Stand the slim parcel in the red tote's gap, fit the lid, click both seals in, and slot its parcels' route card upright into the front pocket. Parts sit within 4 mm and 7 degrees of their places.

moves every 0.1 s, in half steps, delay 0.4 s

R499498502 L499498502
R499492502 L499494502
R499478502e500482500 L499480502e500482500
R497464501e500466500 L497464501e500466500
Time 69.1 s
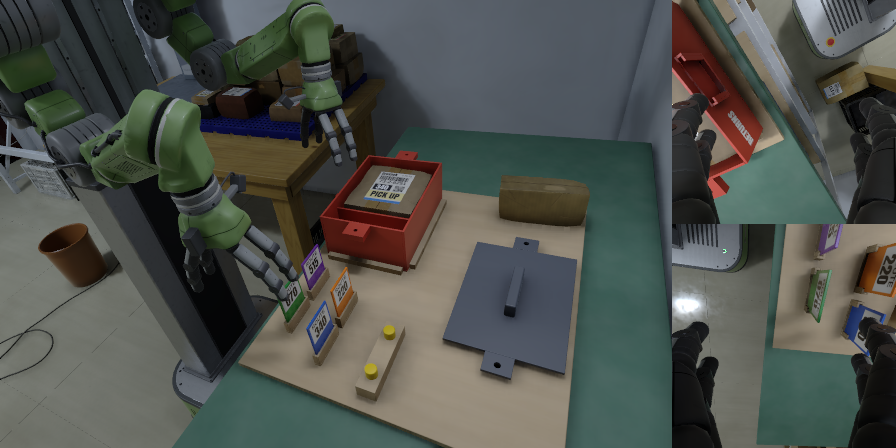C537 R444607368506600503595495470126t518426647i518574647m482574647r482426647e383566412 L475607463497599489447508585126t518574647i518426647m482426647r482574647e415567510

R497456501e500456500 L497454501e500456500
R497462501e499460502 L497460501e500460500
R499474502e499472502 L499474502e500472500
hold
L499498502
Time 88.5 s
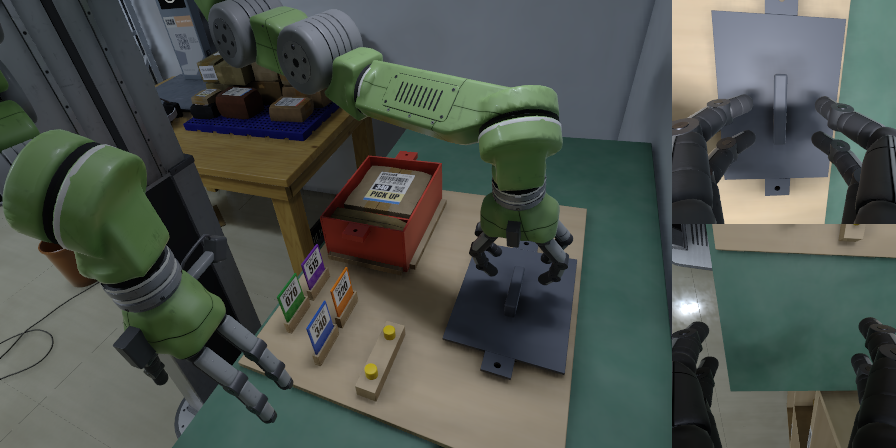C537 R448598320506600503592495461126t518426647i518574647m482574647r482426647e391556371 L547617369516597517589493455049t518532647i518467647m482467646r482533647e483543414

L498528503t500496500i500504500m500504500r500496500
L499514502t500497499i500505499m500505499r500495499
Lt500485495i500521493m500521493r500478492
Lt500499500i500501500m500500501r500498500
L498498503t500494498i500509497m500509497r500491497
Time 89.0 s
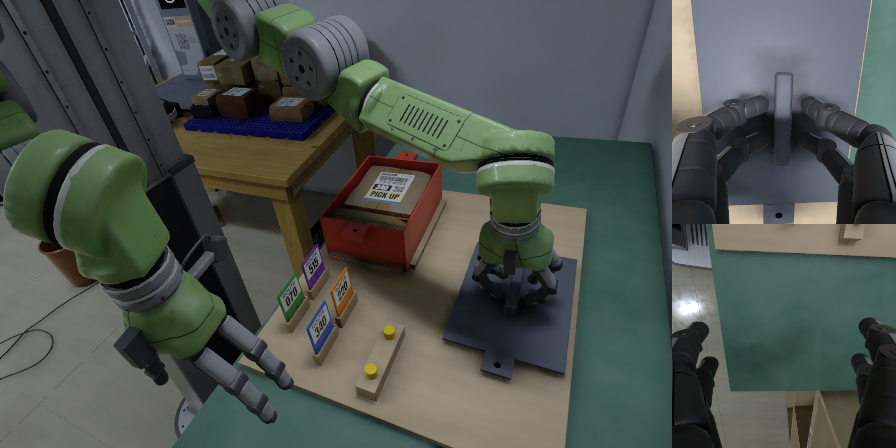C537 R449598320506600503592495461126t518426647i518574647m482574647r482426647e391556371 L547629369516597518589494455028t518522646i518478646m482478646r482522646e485545412

Lt500506503i500492503m500493503r500508503
Lt500505502i500492503m500493503r500508503
Lt500506502i500490503m500491503r500510503
Lt500502501i500497501m500495502r500503501
Lt500495500i500505500m500504501r500494500
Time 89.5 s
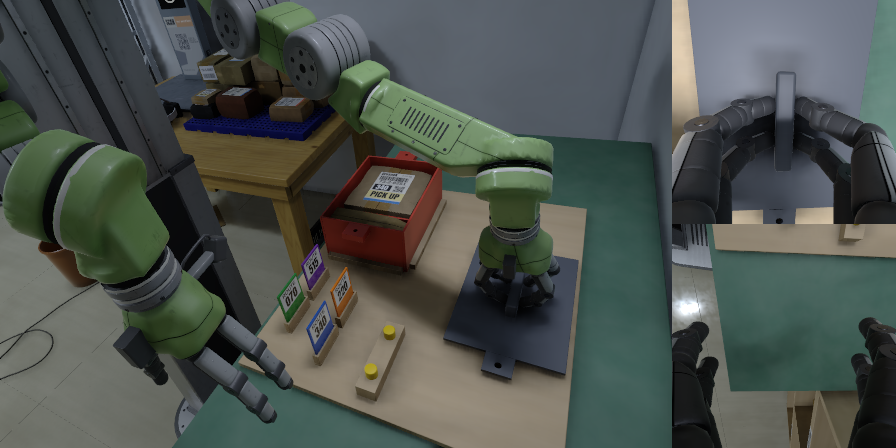C537 R448598320506600503592495461126t518426647i518574647m482574647r482426647e391556371 L547630369516597517589493455015t518516645i518485644m482485645r482515644e485544411

Lm500504500r500493499
Lt500494500i500506500m500505500r500493500
Lt500495500i500506500m500506500r500494500
Lt500500499i500506500r500494500
Li500506500m500501500r500497500
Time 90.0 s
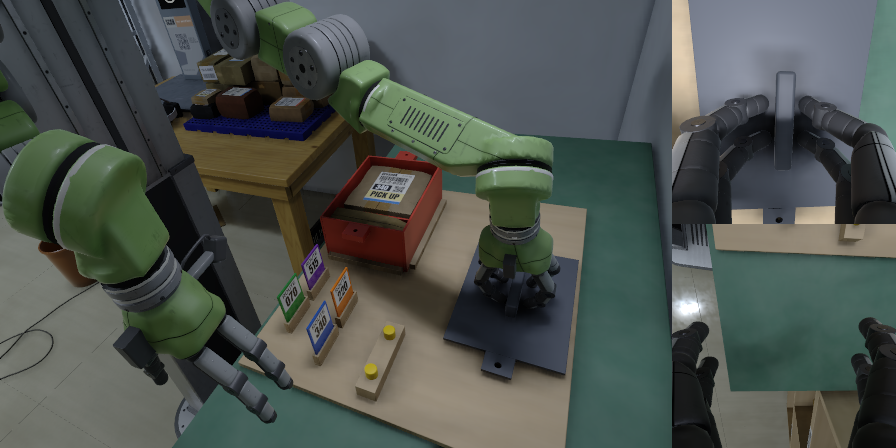C537 R448598320506600503592495461126t518426647i518574647m482574647r482426647e391556371 L547630369516597517589493455022t518518647i518480647m482482647r482519647e485544411

Lt500493498i500508497m500509497r500491497
Lt500481493i500522489m500523489r500476488
Lt500473487i500534479m500535479r500463477
Lt500471484i500537475m500538475r500461474
L498490503m500538476r500462475
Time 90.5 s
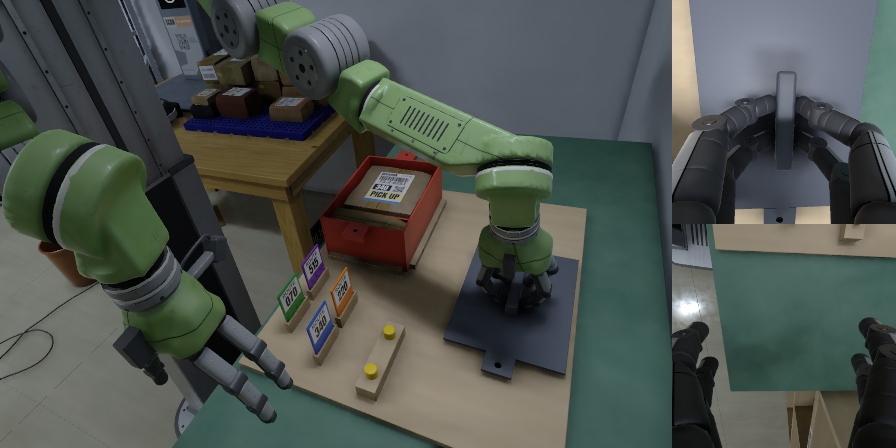C537 R448598320506600503592495461126t518426647i518574647m482574647r482426647e391556371 L547630369516597517589493455014t518516646i518486648m482485647r482514648e485544411

L498472503t500473485
L499446502
L497422501
L493408507
L486406517
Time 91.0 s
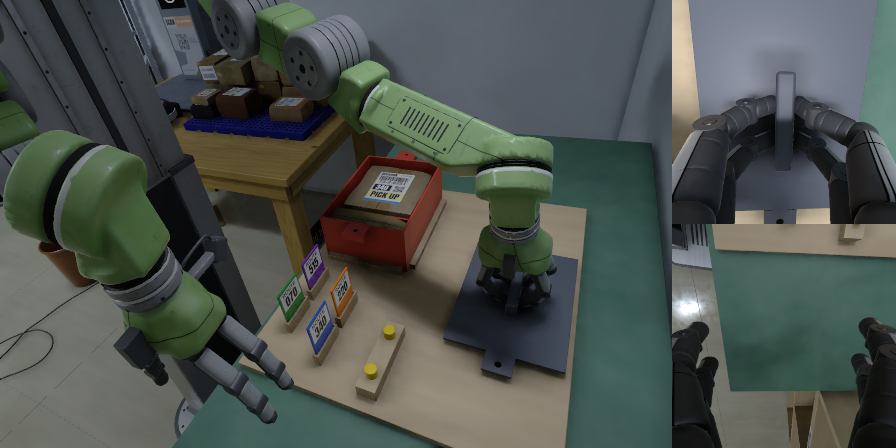C537 R449598320506600503592495461126t518426647i518574647m482574647r482426647e391556371 L547629370516597518589494455009t518513646i518488646m482487646r482512646e485544411

L474422533
L460442550
L447466566
L444480571
L442490574
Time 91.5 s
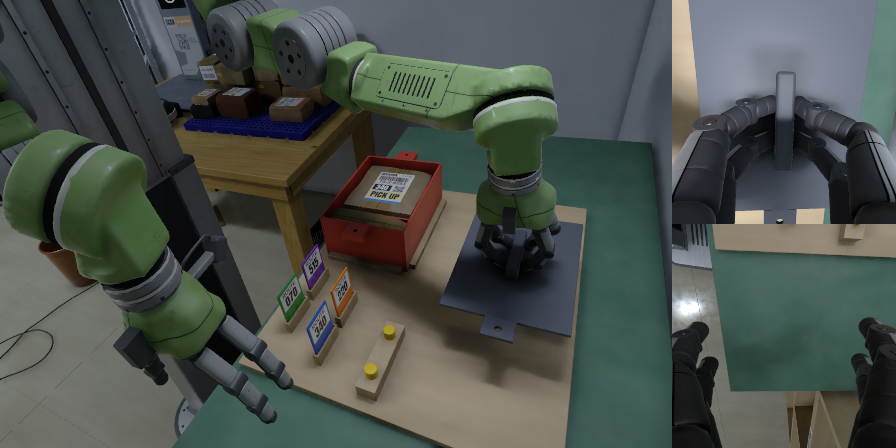C537 R449598320506600503592495461126t518426647i518574647m482574647r482426647e391556371 L546612371516597517589493455009t518513646i518488646m482487646r482512646e482542415

L443492575502502501500
L443494575
L444494571
L444494571
L443494573
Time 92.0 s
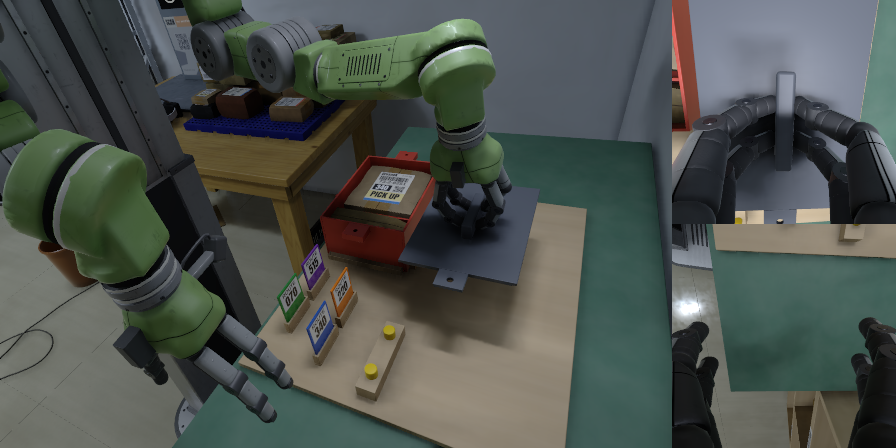C537 R448598320506600503592495461126t518426647i518574647m482574647r482426647e391556371 L532603388517597516589492455009t518513646i518488646m482487646r482512646e468546430

L442494574
L443494573
L449494563
L461496549
L475498531
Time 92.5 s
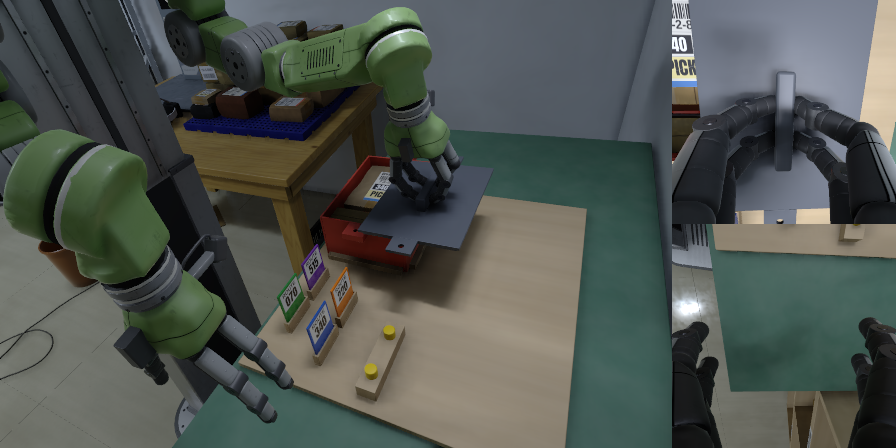C537 R449598320506600503592495461126t518426647i518574647m482574647r482426647e391556371 L520602404517597516588492454009t518513646i518488646m482487646r482512646e453549447

L489500517
L497500505
L499498502502500501500
L497498501
hold
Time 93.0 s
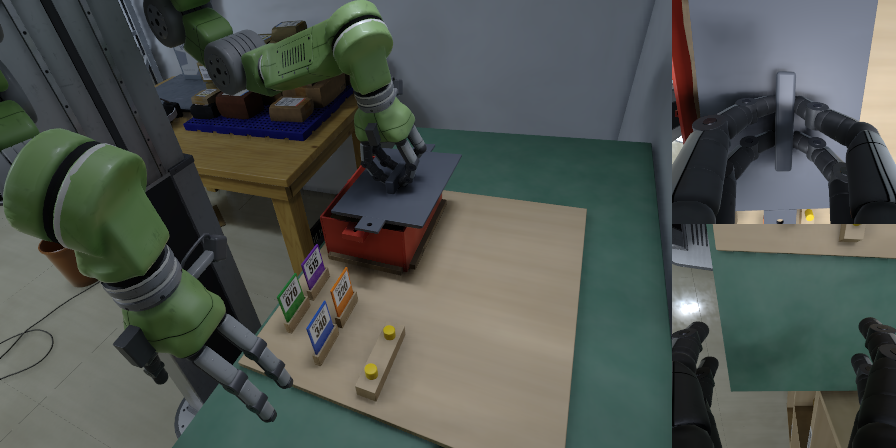C537 R448598321506600503592495461126t518426647i518574647m482574647r482426647e392556371 L508600418517597516589493454009t518513646i518488646m482487646r482512646e441554458

L493500507
Re500498500 L487500516498500499500e487512513
L477502523497500498500
L468504534497498498500
L469510537497498498500
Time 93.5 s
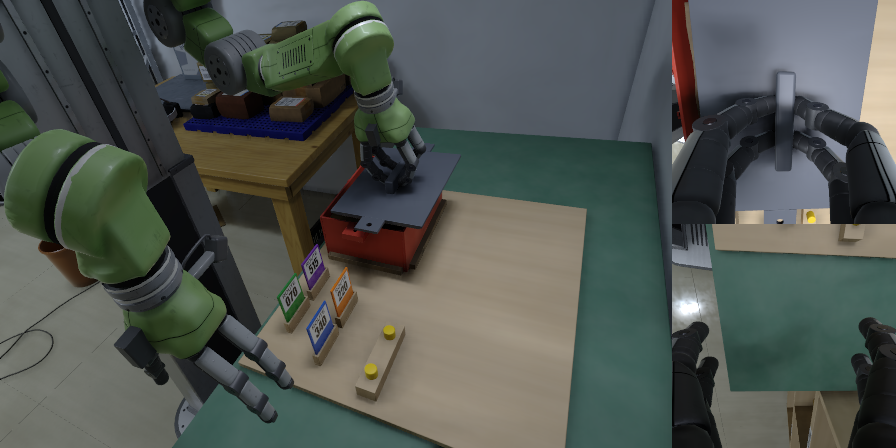C537 R449598320506600503592495461126t518426647i518574647m482574647r482426647e392556371 L508601418516597517589493454009t518513646i518488646m482487646r482512646e441554458

L476516530
L486518517
L493516507
L497514505
L496506507
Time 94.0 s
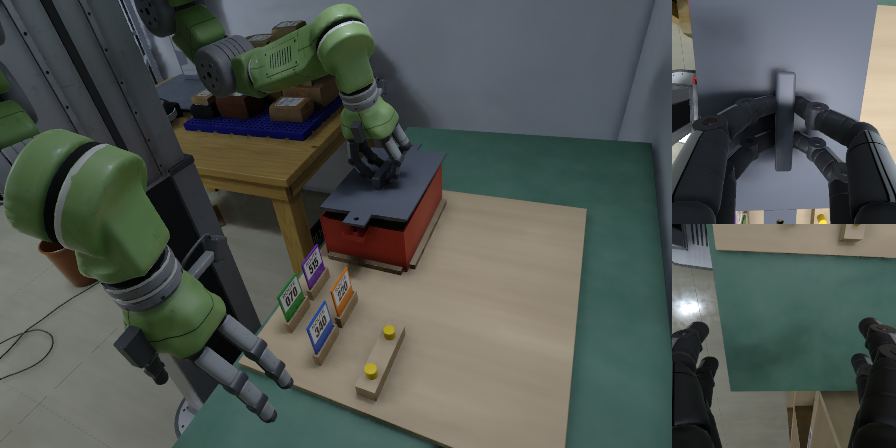C537 R448598321506600503592495461126t518426647i518574647m482574647r482426647e391555371 L503602425518597515589491455009t518513646i518488646m482487646r482512646e434556464

L496502507
L497504505503500502500
L499506502
L498508499505500503500
L498508499
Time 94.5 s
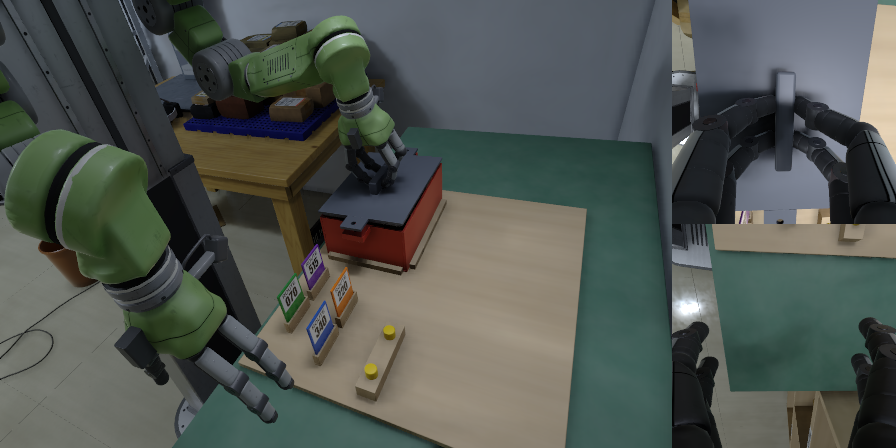C537 R449598320506600503592495461126t518426647i518574647m482574647r482426647e392555371 L501606427517597515589491455009t518513646i518488646m482487646r482512646e431558466

L498506499503500502500
L498504499
hold
hold
L499502502
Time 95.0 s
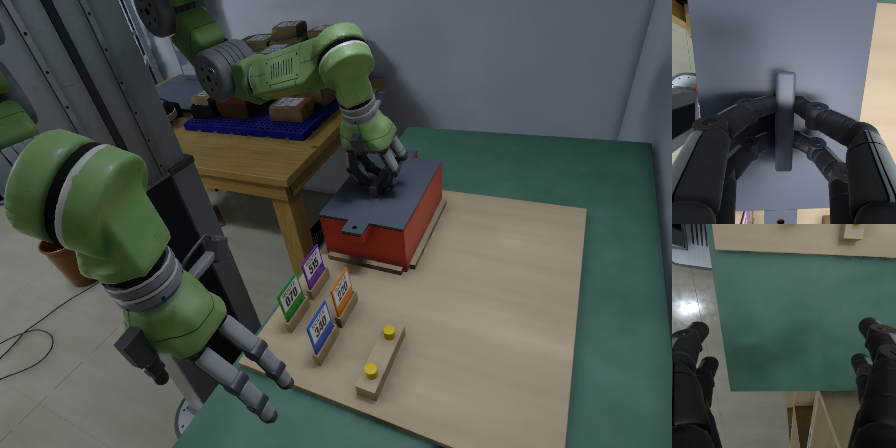C537 R449598320506600503592495461126t518426647i518574647m482574647r482426647e392555371 L501608427515597518589494455009t518513646i518488646m482487646r482512646e433558465

hold
L499498502
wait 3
R507498504498496499500t500504500i500496500m500496500r500504500 L499500502t500483492i500525487m500524488r500475487
R519498510498490496500t500510500i500490500m500490500r500510500 L499502502t500497499i500505499m500505499r500495499
R537500517496480492500t500512500i500489500m500489500r500511500e503502499 Lt500501500i500499500m500499500r500501500e501512498
R550500523492474490500t500510500i500489500m500489500r500511500 L497498501t500501500i500499500m500499500r500501500
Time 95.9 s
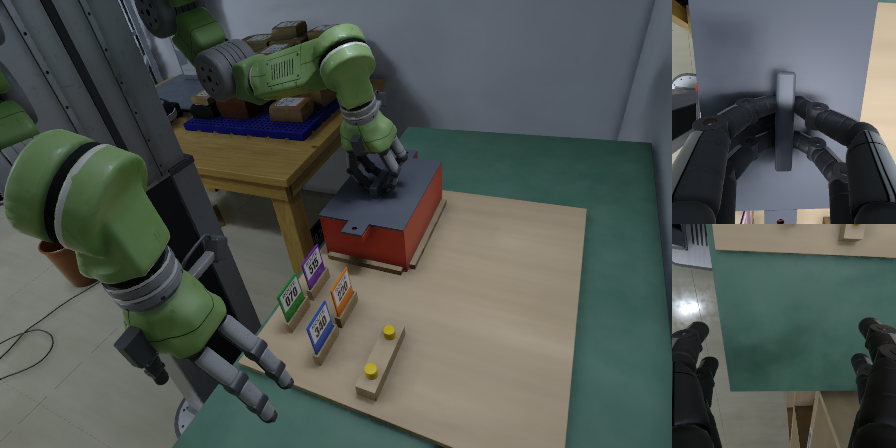C537 R449598320506600503592495461126t518426647i518574647m482574647r482426647e392555371 L501608427515597519589495455009t518513646i518488646m482487646r482512646e433558465

R559500527490470489500t500507500i500489500m500489500r500511500e503504502 L499486502t500501499i500499499m500498499r500501499e504508498
R565496528490468486500t500505500i500489500m500489500r500511500e505498503 L502470501t500502500i500498500m500498500r500501500e506504494
R565498528492466487500t500505500i500489500m500489500r500511500e503494502 L517460499501500498500t500507500i500492500m500493500r500508500e516504487
R562498529492466487500t500506500i500489500m500489500r500511500e507494500 L535458497501500496500i500491499m500493500e530502476
R559500527492468487500t500507500i500489500m500489500r500511500 L568470499502500494500i500494500m500494500
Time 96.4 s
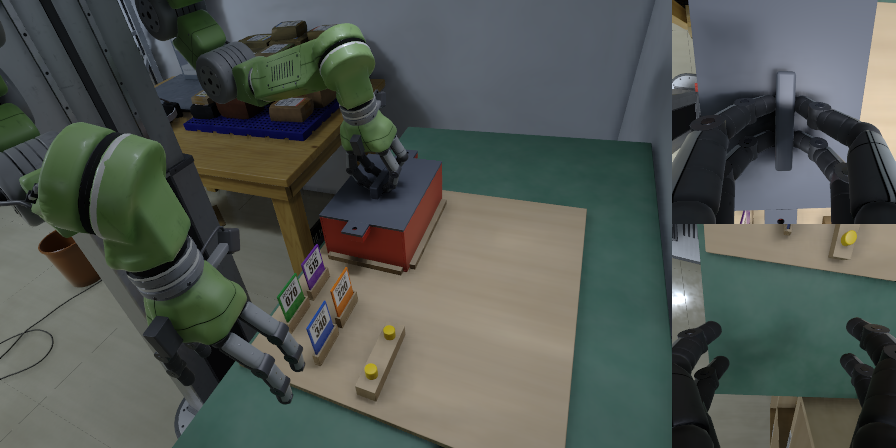C537 R455598323510599501596490472106t518439647i518561647m482561647r482439647e393556371 L501608427515597518589495455014t518515647i518486647m482485646r482515647e434560464

R556500525492470487500t500508500i500489500m500489500r500511500 L595484505501500491500
R545498520494476491500t500509500i500489500m500489500r500511500 L607492520501500491500m500499500
R530498513494482494500t500509500i500488500m500488500r500512500 L605492537501502491500m500501500
R513500506492472497500t500509500i500488500m500488500r500512500 L597492556501502491500m500501500
R499498504488454500500t500510500i500494500m500494500r500506500 L587492571499502490500
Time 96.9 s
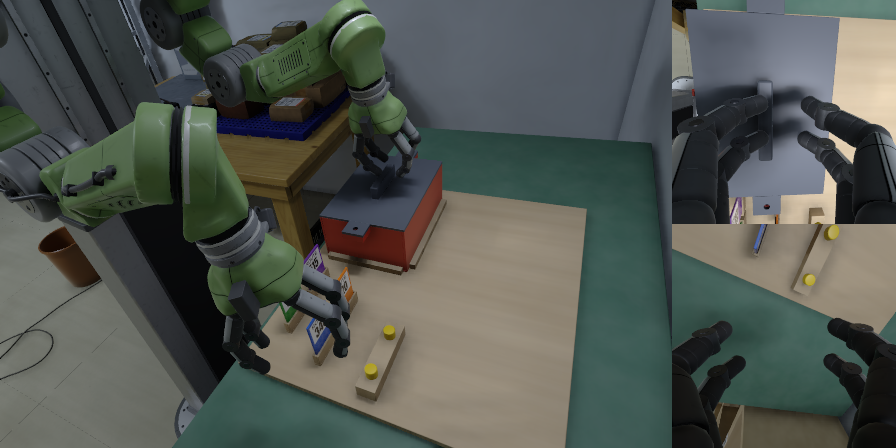C537 R472598330521598497598479502080t518448647i518545647m482545647r482455647e396555371 L509600427517597519589493455029t518522646i518477646m482477646r482522647e439560460

R495498504483432501500t500512499i500495499m500495499r500505499 L576492581499500490500
R496498502477416502500i500498499m500498499r500502499 L568492590501500491500
R497500501475408502500t500509498i500484496m500484496r500516496 L556494597500500493500
R498498499475406502500t500501500i500499500m500499500r500501500 L547496603500502493500
R498500499475406502500t500503499i500496499m500496499r500504499 L536494610503502492500
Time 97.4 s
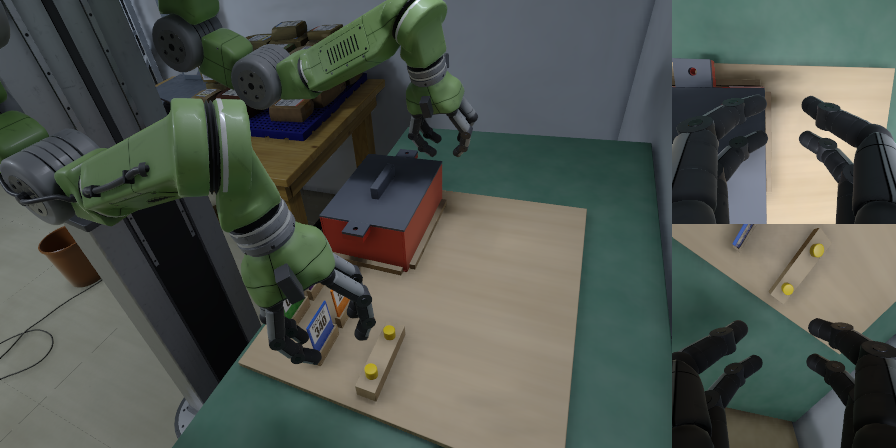C537 R480598333525597497592477530050t518463647i518529647m482529647r482471647e398556371 L535598437524595519588488454030t518523646i518477647m482477646r482523647e453561455

R497498501473404504500t500501501i500506502m500506502r500494502 L526494613503500492500
R497498501473404504500t500501501 L514494614502500494500
R497498501475406502500i500504501m500504501r500496501 L504494615502500494500
R497498501475406502500 L494494615502500494500
R497500501475406502500 L486494613502500494500
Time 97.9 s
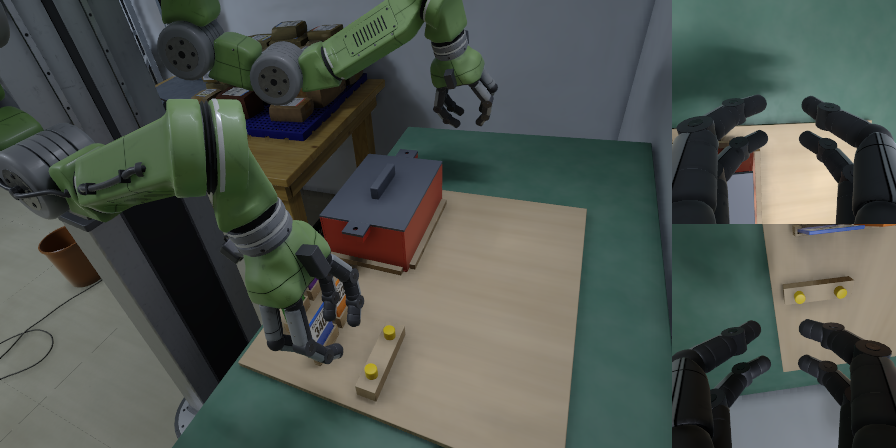C537 R480598333526596497542492590033t518473646i518522646m482522646r482478645e397554371 L550597461529594519587483453030t518523646i518477647m482477646r482523647e459562460

R497500501473404504500 L475494611502500494500
R498500499473404504500 L469494609502500494500
R498498499475404502500 L464494603501500496500
R497498501475404502500 L464494596501500496500
R497500501475406502500 L469494573
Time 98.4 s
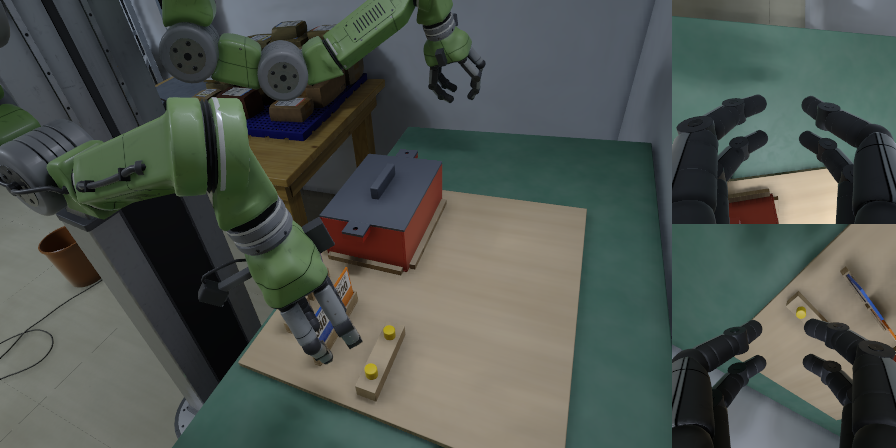C537 R480598333526596497460514591036t518474647i518526647m482526647r482474647e397553371 L552596491534592519586479453030t518523646i518477647m482477646r482523647e459563467

R497500501475406502500 L479496551502500497500
R497500498477414502500 L489498524
R498500499480426501500
R501502503486452500500
R504504508490474501500
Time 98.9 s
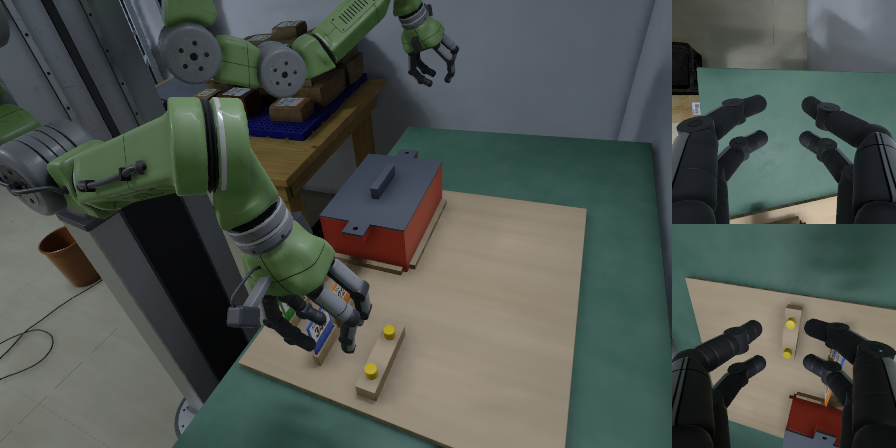C537 R480598333526597497407526525036t518474647i518526647m482526647r482474647e397553371 L544595516537591519585475453030t518523646i518477647m482477646r482523647e456564473

R507508514491480499500
R513512520489474498500 L497498501
R518514524486470496500
R520514525486468496500
R519518526486466496500
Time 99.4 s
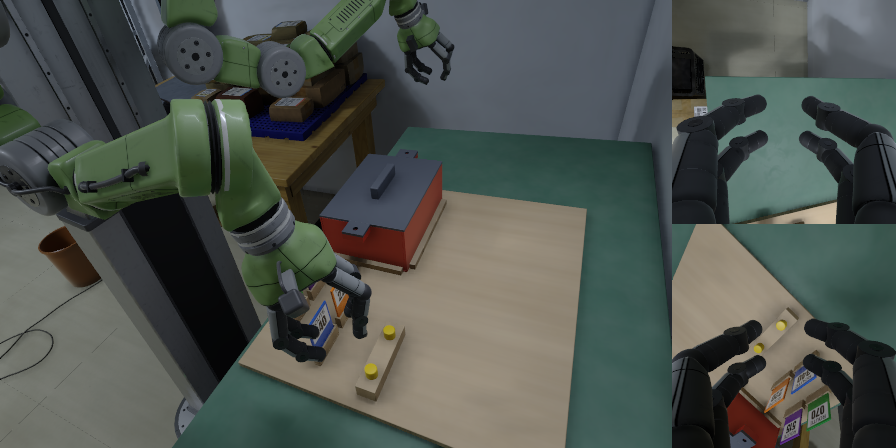C537 R480598333526596496407524471036t518474647i518526647m482526647r482474647e397553372 L543595519538590520584475452030t518523646i518477647m482477646r482523647e455564473

R520518525486466496500
R520518525486466496500
R520516525486466496500
R519516526486466493500
R519516526486466493500
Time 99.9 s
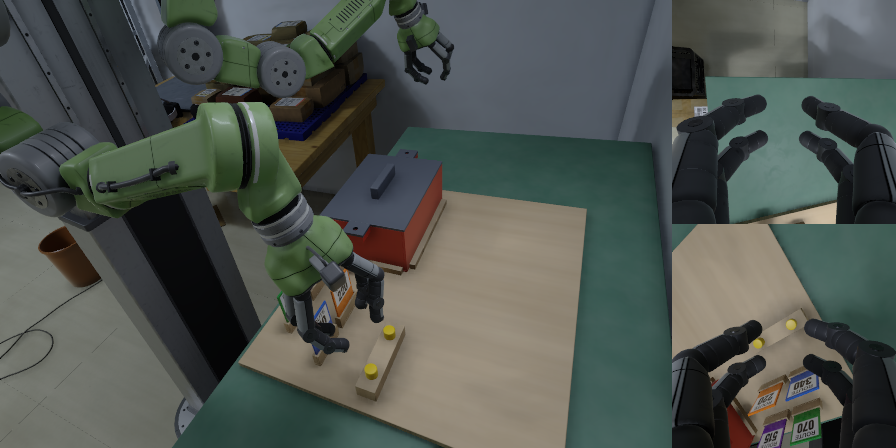C537 R486602339530595492420521444036t518474647i518526647m482526647r482474647e396555373 L543595519538590520584475453030t518523646i518477647m482477646r482523647e455564473

R520516525486466496500
R520516525486466496500
R520518525486466496500
R520516525486468496500
R518516524486470496500
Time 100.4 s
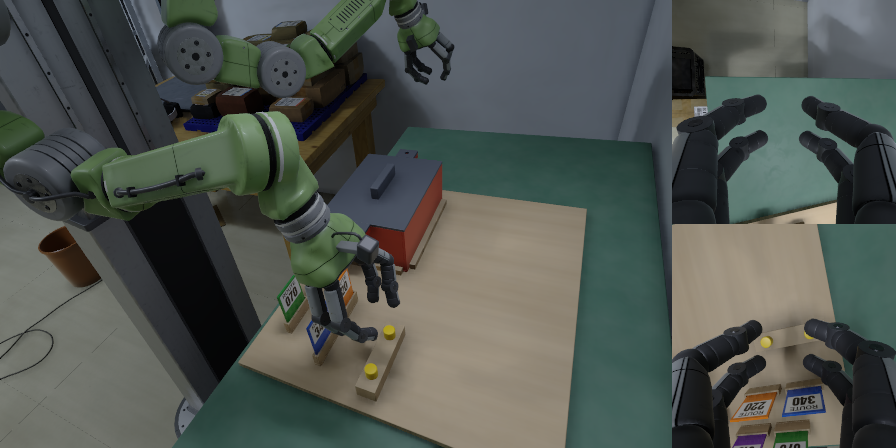C537 R491607345536593490439515422036t518474647i518526647m482526647r482474647e395558375 L543595519538590520584475453030t518523646i518477647m482477646r482523647e455564473

R515514522488472497500
R509512515491478496500
R507506512495484497500
R501502506497492498500
hold
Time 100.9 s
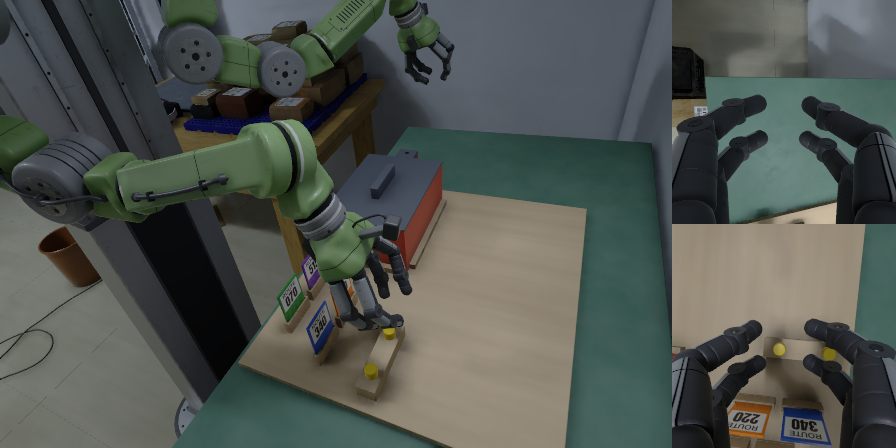C537 R498611352542590490468504405036t518474647i518526647m482526647r482474647e396560376 L544595519538590520584475453030t518523646i518477647m482477646r482523647e455564473

hold
hold
hold
hold
R496498499 L497496498
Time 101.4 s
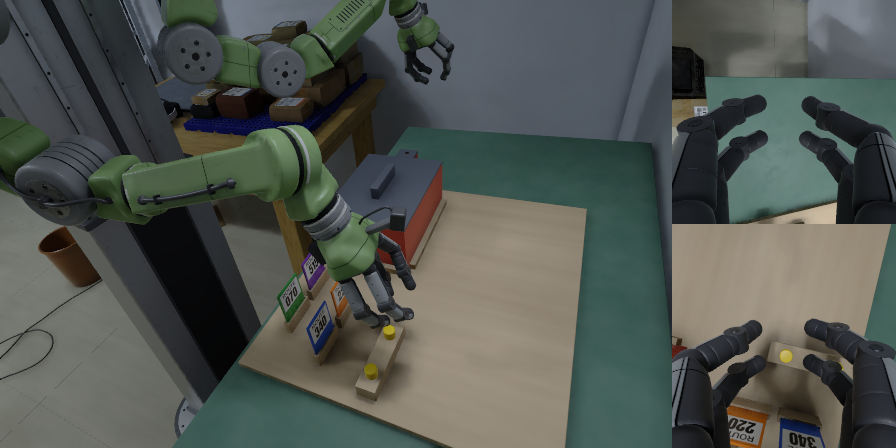C537 R500613355544589490480499402036t518474647i518526647m482526647r482474647e396561377 L543595519538590520584475453030t518523646i518477647m482477646r482523647e455564473

hold
R497498498
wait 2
R496510499t500503500i500497500m500497500r500503500e500490500 Le498488499
R497524498t500503499i500496499m500496499r500504499e500494500
R497536498502498501500t500510497i500485496m500485496r500515496e501506498 Le498494499
R497544498t500501500i500499500m500499500r500501500e501518498 Le500500500
R498540499501500498500t500508498i500490497m500490497r500510497e501514498 Le500496500
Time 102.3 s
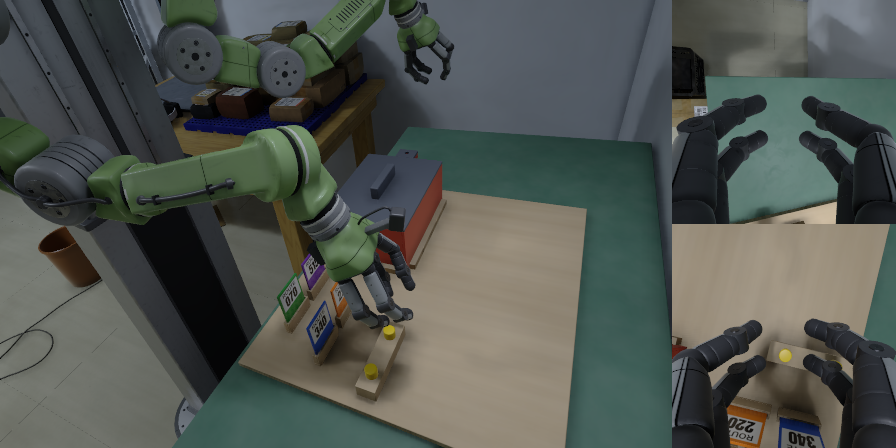C537 R499613355544589490480499402036t518474647i518526647m482526647r482474647e396561376 L543594519538590520584475453030t518523646i518477647m482477646r482523647e455564473

R498536499t500498502i500505502m500505502r500495502
R498528499
R497522501
R496514499
Rt500499500
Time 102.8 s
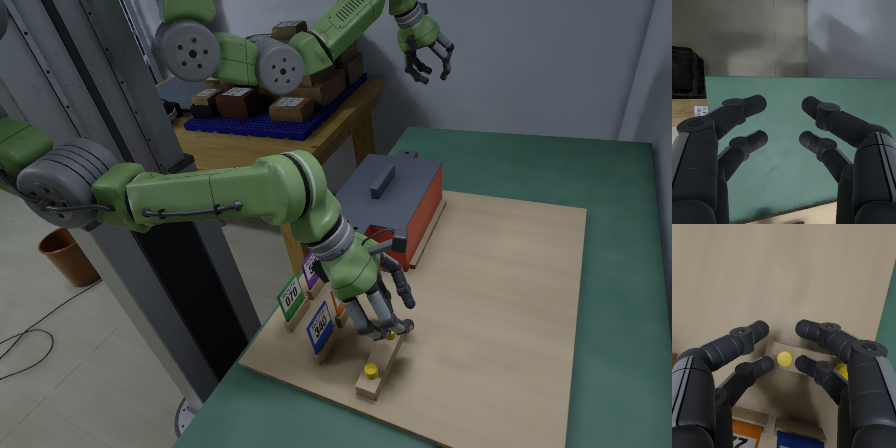C537 R499622355544589491480500402021t518480645i518518645m482518645r482482645e396562376 L543594519538590520584475453030t518523646i518477647m482477646r482523647e455562473

hold
hold
Rt500506500i500495500m500496500r500505500
hold
Rt500506500i500495500m500495500
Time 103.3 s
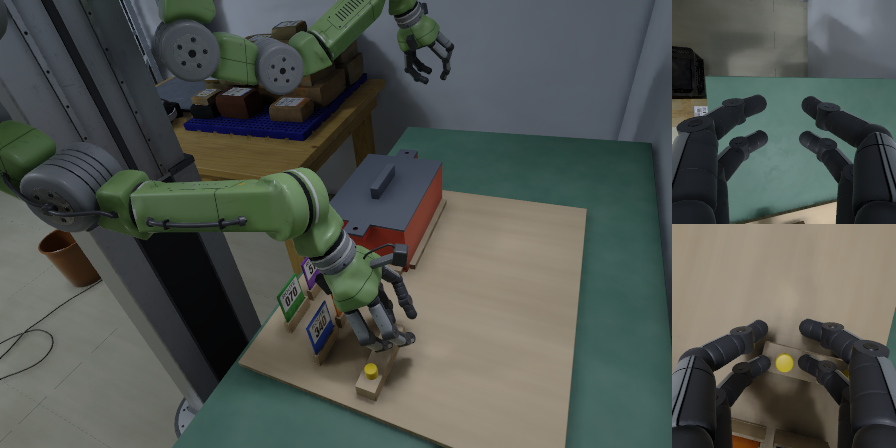C537 R499627354545589491480500402026t518479647i518521647m482521646r482479646e396564376 L543594519538590520584475453030t518523646i518477647m482477646r482523647e455562473

Rt500504500i500495500m500495500r500505500
Rm500495500
Rt500506497i500492497m500493497r500508497
R497494501t500511495i500485493m500485493r500516493
R497478501t500499500i500500501m500498500r500503500
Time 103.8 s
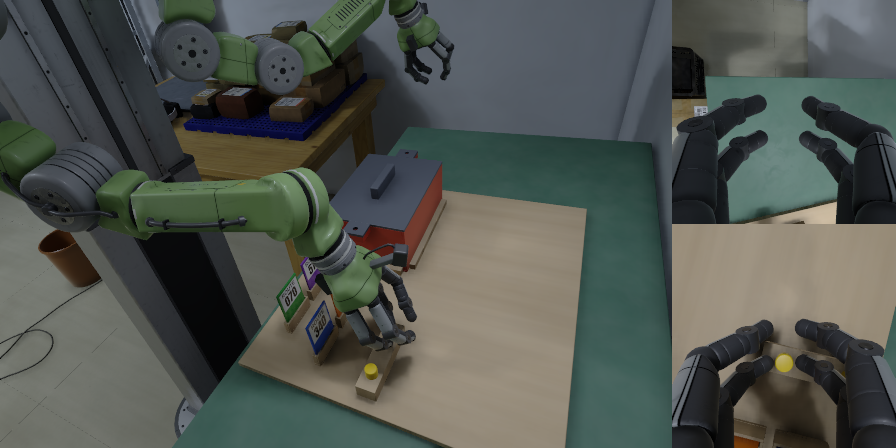C537 R499627354545589491480500402017t518484647i518517647m482518646r482482646e396564376 L543594519538590520584475453030t518523646i518477647m482477646r482523647e455562473

R498458499i500505503
R498444499m500498501
R497432501t500498501r500503500
R499418502m500496499r500504499
R501414520500494500500
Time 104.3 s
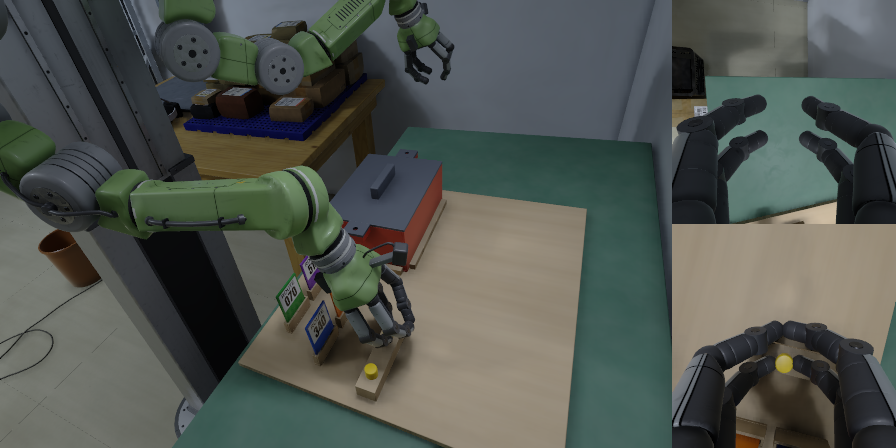C537 R499625355544589491480500402000t518492644i518507643m482515646r482485646e396563376 L543594519538590520584475453030t518523646i518477647m482477646r482523647e455562473

R508426550500488500500m500495499r500505499
R512450580502482501500
R518472600502478501500
R520488609500476500500m500494498r500505498
R518494612500476500500r500506498
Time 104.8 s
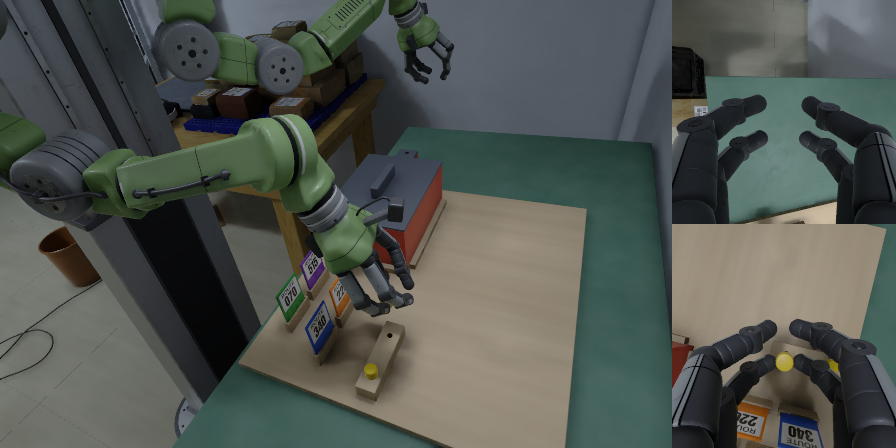C537 R499609355545589491480500402010t518487646i518513647m482515647r482485647e396558377 L543594519538590520584475453030t518523646i518477647m482477646r482523647e455562473

R518492612500476500500
R518492612503474499500m500493497r500506497
R518490612503474499500
R518492612503476499500m500493497
R519490613501476498500m500493497r500507497
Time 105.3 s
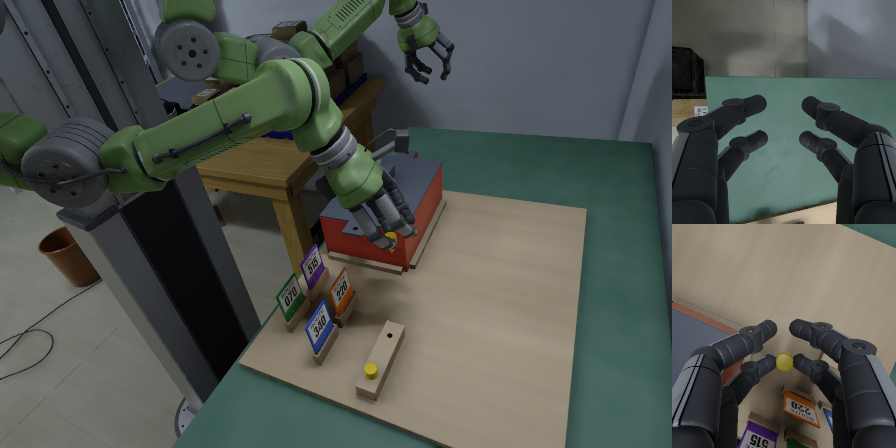C537 R505600381545589500500500400010t518487646i518513647m482515648r482485648e400556380 L543594519538590520584475453030t518523646i518477647m482477646r482523647e455562473

R518494612500474500500
R519492610500474500500m500493497r500508497
R519492610503474499500m500492497
R518490612503474499500
R518490612503476499500r500508497
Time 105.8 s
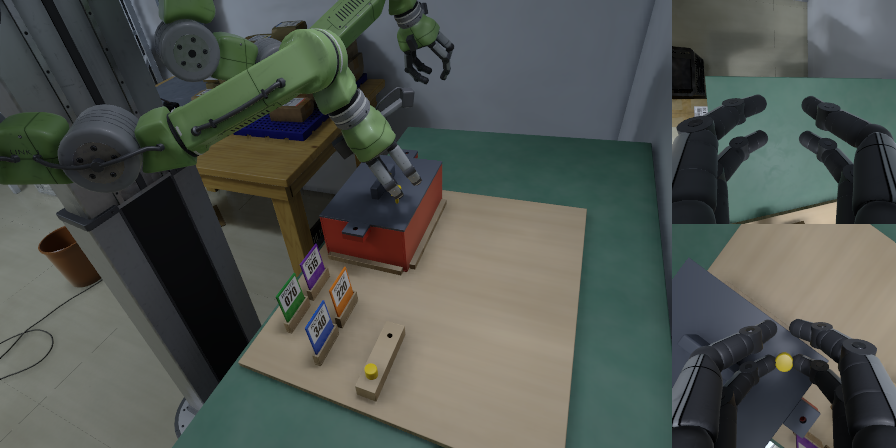C537 R510598411544589510521500402010t518487646i518513647m482514647r482485647e409555386 L543594519538590520584475453030t518523646i518477647m482477646r482523647e454562473

R519490610501476498500r500509497
R518492607501476498500m500491497
R515502586501480498500
R510516554503488499500
R504522524503494499500r500510497
